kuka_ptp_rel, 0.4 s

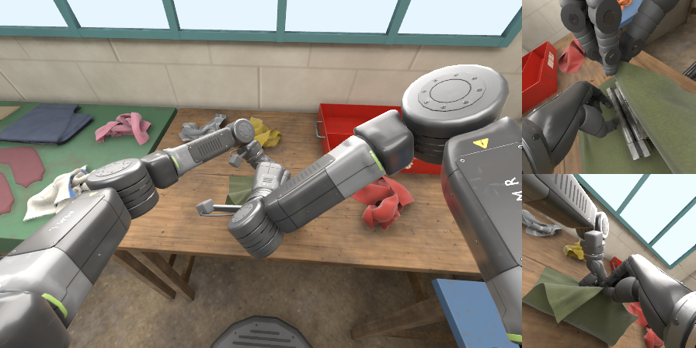R joints 103 2 -120 118 -148 103 -48, 446 16 940, 49 -7 -87, 86 -11 50, 0, tips 14 40 125, 21 51 126, 4 50 126, -13 47 121, -27 49 109. L joints 71 14 -79 55 109 -74 -60, 493 5 820, -24 2 -97, 12 99 0, 12, tips 15 -29 124, 16 -68 125, 6 -43 70, -10 -40 62, -21 -39 56. Torso joints 289. Base. Head 4 46. Camera 95 6 1378, 66 5 -75, 7 -100 0

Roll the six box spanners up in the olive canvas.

R: PTP_REL {A1 -0.20, A2 -0.14, A3 -0.13, A4 -0.01, A5 -0.11, A6 0.14, A7 0.18}
L: PTP_REL {A1 -0.13, A2 0.00, A3 0.09, A4 -0.02, A5 0.24, A6 -0.30, A7 0.17}
L: GRIP(15.0)
L: SET_thumb({thumb_x -0.4, thumb_y 2.7, thumb_z -0.1})
L: SET_index({index_x -0.3, index_y -2.0, index_z 0.2})
L: SET_ring({ring_x 0.1, ring_y -0.7, ring_z 0.5})
L: SET_little({little_x -0.5, little_y -1.0, little_z 0.4})
